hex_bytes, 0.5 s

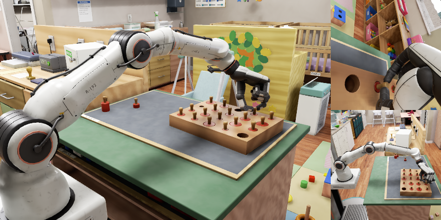R 351 421 1075, 16 93 -32, 96 -7 28, 4, tips 24 47 155, 26 81 157, 10 64 89, -14 60 80, -31 60 72. Base. Camera 494, -1 35 94, 100 3 0

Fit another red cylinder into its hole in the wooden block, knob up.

7BC7E46F47FB7FF7E5DDF8007898037F38A58047F37F28668047E18417F57EF82A800800800
